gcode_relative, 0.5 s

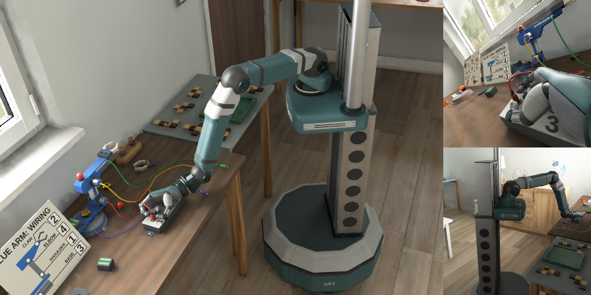R 650 457 762, 28 89 -36, 96 -26 10, 13, tips 17 27 106, 17 67 107, 7 44 74. Base. Camera 294 1569 1896, 7 -79 -61, -100 -1 -9

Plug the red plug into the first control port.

G91 G1 X-23.5 Y-32.3 Z25.5 A-1.2 B5.6 C-1.8 S12.9
